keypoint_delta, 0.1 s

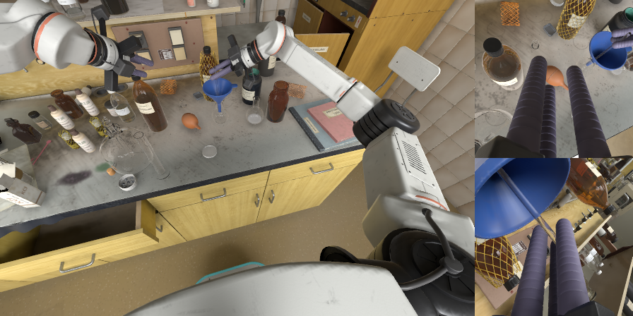R -86 403 652, -85 52 7, -8 0 -100, 13. L -271 304 538, 20 64 74, 93 -37 7, 28. Camera 625, 0 82 57, 100 0 0

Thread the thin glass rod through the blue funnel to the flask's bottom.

R500500500502500517499500483 L500500500
